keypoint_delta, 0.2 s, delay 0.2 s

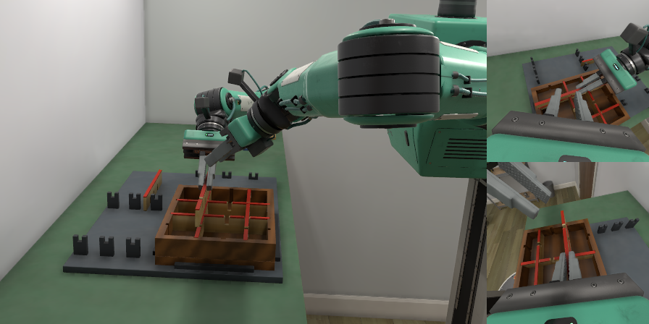R -65 382 1084, -3 64 -76, -100 0 4, 6. L -39 303 1013, -63 67 39, 52 -1 86, 27. Base. Camera 510, 1 29 96, 100 -4 0

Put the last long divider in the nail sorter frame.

R546510499496499500506499499 L500500500 B500500500
